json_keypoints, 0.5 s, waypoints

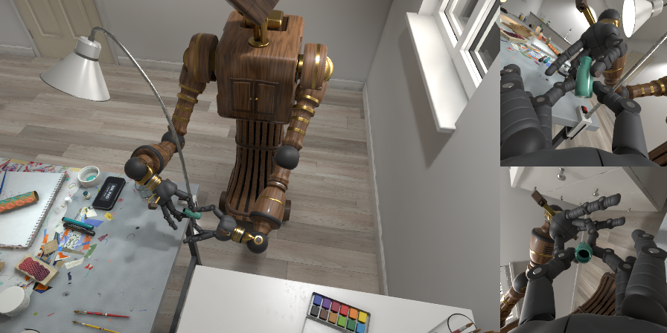R 629 -152 170, 22 76 -61, 23 -64 -73, 21, tips 0 -20 145, 23 78 145, 0 19 146, -23 78 145. L 629 -126 150, -21 -96 17, -79 26 55, 20, tips 0 21 144, 23 -94 136, 0 -18 146, -23 -91 138. Camera 1242 157 1179, -64 -10 -76, -16 99 1
{"right": {"points": [603.3, -244.0, 242.8, 624.4, -139.2, 184.6, 633.9, -165.4, 155.0], "thumb": [0.0, -19.8, 144.6], "index": [23.0, 77.9, 145.0], "middle": [0.0, 18.6, 146.4], "ring": [-23.0, 77.9, 145.0]}, "left": {"points": [653.2, -10.0, 130.0, 612.6, -120.4, 161.2, 644.5, -131.1, 138.9], "thumb": [0.0, 20.6, 144.3], "index": [23.0, -94.0, 136.3], "middle": [0.0, -17.5, 146.0], "ring": [-23.0, -91.2, 138.5]}}

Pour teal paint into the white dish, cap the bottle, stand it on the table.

{"right": {"points": [603.3, -244.2, 243.0, 626.0, -144.1, 179.4, 632.1, -160.9, 160.5], "thumb": [0.0, -4.4, 138.8], "index": [23.0, 78.8, 144.7], "middle": [0.0, -4.8, 136.1], "ring": [-23.0, 78.8, 144.7]}, "left": {"points": [653.2, -9.7, 129.9, 618.6, -122.1, 157.0, 638.8, -128.8, 142.9], "thumb": [0.0, -3.6, 133.4], "index": [23.0, -82.5, 143.0], "middle": [0.0, 17.6, 126.6], "ring": [-23.0, -89.4, 140.1]}}
